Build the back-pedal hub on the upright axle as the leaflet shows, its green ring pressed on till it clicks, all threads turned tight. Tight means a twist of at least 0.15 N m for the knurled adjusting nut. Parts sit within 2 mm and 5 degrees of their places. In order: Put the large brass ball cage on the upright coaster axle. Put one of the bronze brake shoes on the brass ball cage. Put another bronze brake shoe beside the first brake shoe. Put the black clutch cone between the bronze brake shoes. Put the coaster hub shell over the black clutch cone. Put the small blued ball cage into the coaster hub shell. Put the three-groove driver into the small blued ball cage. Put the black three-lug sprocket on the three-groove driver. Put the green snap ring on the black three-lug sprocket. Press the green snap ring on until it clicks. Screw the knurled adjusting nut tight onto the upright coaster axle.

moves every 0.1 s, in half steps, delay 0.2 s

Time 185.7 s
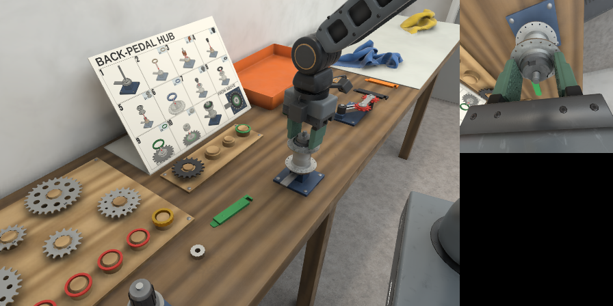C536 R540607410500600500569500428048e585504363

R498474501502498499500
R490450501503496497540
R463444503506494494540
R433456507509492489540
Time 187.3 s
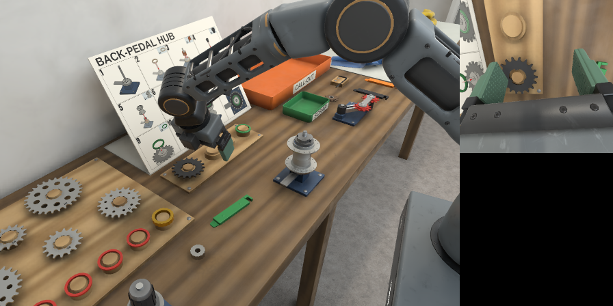C536 R485617415523589539587499451091e545531368

R468514504
hold
hold
hold
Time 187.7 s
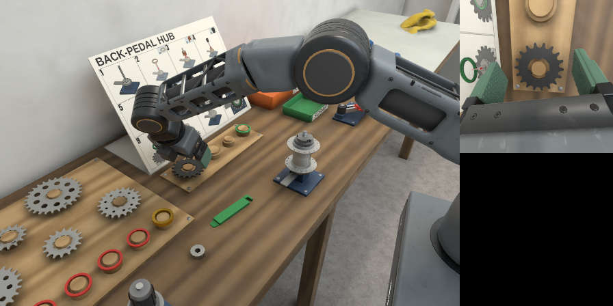C536 R474622416523586544589500454091e536546368

R501518504
R501534504500502500500
R501540504
R501530502500502500500
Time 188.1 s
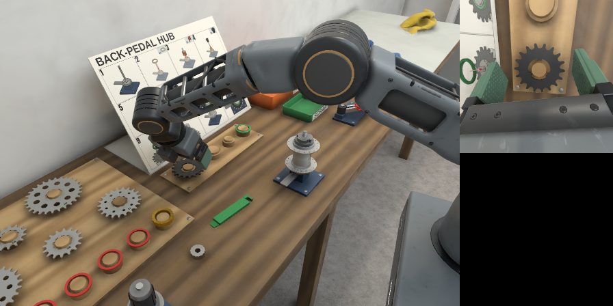C536 R474624417523587544589500454091e536547368

R502516499
R500506500
hold
R500500500500500500473
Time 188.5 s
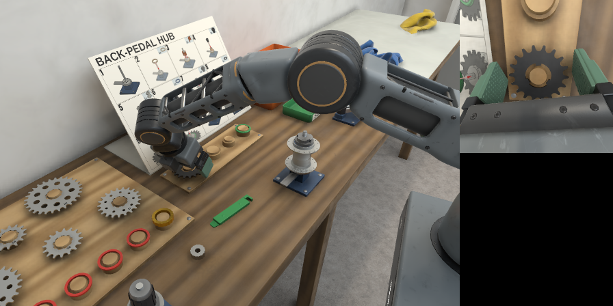C536 R474629417524587544588500452091e535551369

hold
hold
hold
hold
hold
